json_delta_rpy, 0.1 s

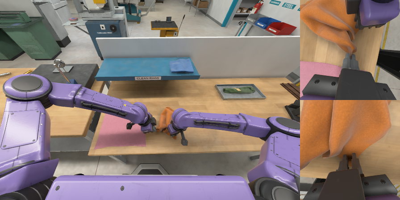R 343 -147 14, 0 0 -100, 34 -94 0, 14. L 353 -20 63, 1 -37 -93, -100 -3 0, 4. Base. Head 0 52. Camera 125 0 636, 62 0 -79, 0 -100 0

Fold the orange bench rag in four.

{"right": {"position": {"x": 0.1, "y": 0.0, "z": -0.5}, "rotation": {"roll": 0.0, "pitch": 0.2, "yaw": 0.0}, "grip": 0.12}, "left": {"grip": 0.06}}
